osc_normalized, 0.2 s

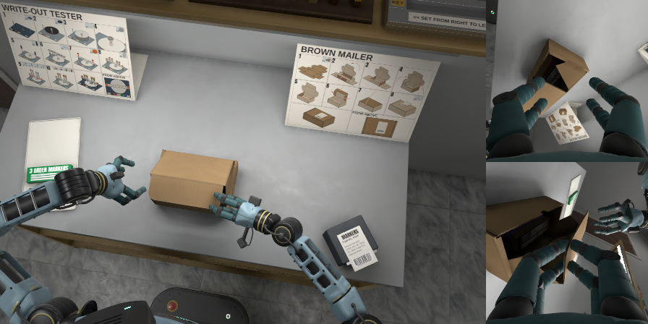R 445 -71 996, 28 92 -26, -31 34 89, 0, tips 19 -3 129, 19 11 130, -19 7 129, -19 -7 131. L 454 169 1046, 39 -28 -88, 80 58 17, 63, tips 19 39 131, 19 -40 131, -19 -39 131, -19 39 131. Base. Camera 169 -214 2165, 33 7 -94, 17 -98 -2

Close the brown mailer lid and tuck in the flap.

[0.011, -0.004, -0.036, -0.015, -0.163, -0.008, 1.00, 0.000, 0.000, 0.000, 0.000, 0.000, 0.000, 0.000, 0.000, 0.000, 0.000, 0.000, 0.000, 0.055, -0.357, 0.010, 0.058, 0.063, -0.490, -0.14, 0.000, 0.000, 0.000, 0.000, 0.000, 0.000, 0.000, 0.000, 0.000, 0.000, 0.000, 0.000, 0.000, 0.000, 0.000]
